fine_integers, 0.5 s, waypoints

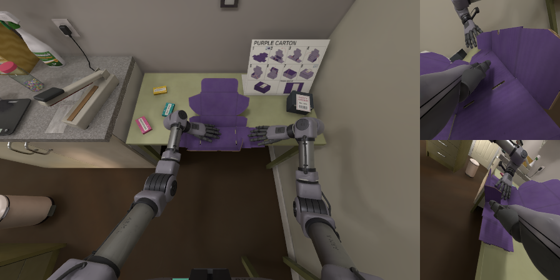R 515 -312 814, 0 1 -100, 24 97 1, 28, tips 55 104 74, 30 141 100, 5 153 102, -20 144 97, -44 122 85. L 569 43 749, -2 -20 -98, -3 98 -19, 29, tips 56 -104 74, 30 -143 97, 5 -154 101, -20 -145 97, -44 -123 85. Base. Head 0 66. Camera 221 0 1512, 41 0 -91, 0 -100 0
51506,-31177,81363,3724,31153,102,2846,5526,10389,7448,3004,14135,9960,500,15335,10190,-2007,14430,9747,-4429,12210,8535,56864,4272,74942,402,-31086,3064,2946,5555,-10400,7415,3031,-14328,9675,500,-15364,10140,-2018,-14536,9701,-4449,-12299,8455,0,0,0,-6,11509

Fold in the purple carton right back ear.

54871,-33843,78908,7008,30498,743,2878,5535,10387,7445,3019,14348,9628,500,15363,10180,-1995,14445,9779,-4450,12204,8537,56603,4572,73946,467,-31003,2156,1424,5509,-10378,7410,3051,-14355,9649,500,-13064,12139,-2042,-14478,9714,-4436,-12346,8423,1,-4,-1,-11,11511
